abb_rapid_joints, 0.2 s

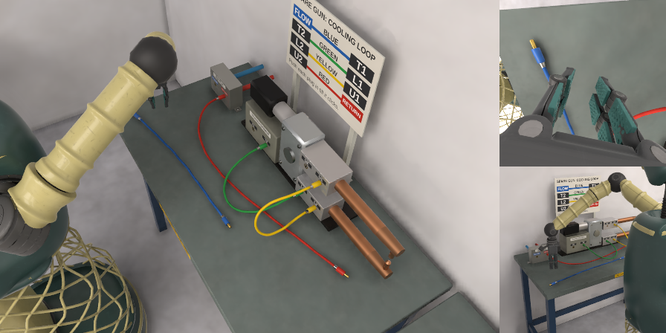R joints 120 -9 54 91 -53 -55 9, 637 271 89, 0 -1 -100, 93 -36 0, 35. Torso joints 647. Camera 228 -1034 1321, 34 54 -78, 85 -52 1
MoveAbsJ [120.3,-8.7,53.6,91.2,-53.2,-54.7,8.6], vmax, fine, tool0;
g_MoveTo 35.4;
Set_torso [646.7];

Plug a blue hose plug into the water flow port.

MoveAbsJ [119.7,-8.8,56.8,94.5,-56.4,-55.1,-1.9], vmax, fine, tool0;
Set_torso [645.8];
